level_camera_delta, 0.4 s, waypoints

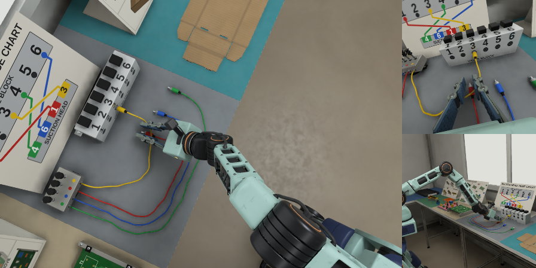R -173 1047 191, -76 58 28, 35 1 94, 22. Camera 1086, -1 99 17, 100 1 0

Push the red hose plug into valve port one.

R518515492500500500500
